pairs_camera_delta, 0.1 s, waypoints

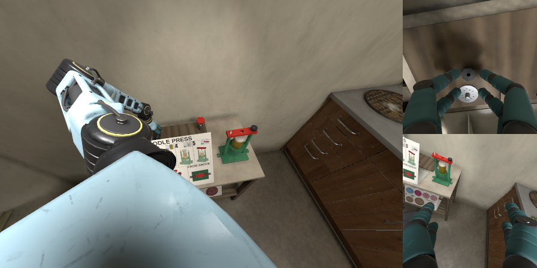R 525 221 211, -11 -32 94, 89 -46 -5, 112, tips 19 -66 131, 19 66 131, -19 66 131, -19 -66 131. L -294 6 840, 1 59 81, 100 -2 1, 30, tips 18 23 131, 19 -23 131, -19 -23 131, -19 23 131. Base. Head 49 54. Camera 754, 0 -58 -81

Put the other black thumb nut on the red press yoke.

R: position x=+0 y=+0 z=+0 rotation rx=+0.1 ry=+0.1 rz=+0.0 | L: position x=-3 y=+7 z=+10 rotation rx=+0.2 ry=-0.6 rz=-0.4 grip=+1 thumb thumb_x=+1 thumb_y=+0 thumb_z=+0 index index_x=+0 index_y=+0 index_z=+0 middle middle_x=+0 middle_y=+0 middle_z=+0 ring ring_x=+0 ring_y=+0 ring_z=+0 | base forward=+0 left=+0 turn_left=-0.1 | head pan=-0.1 tilt=+0.0
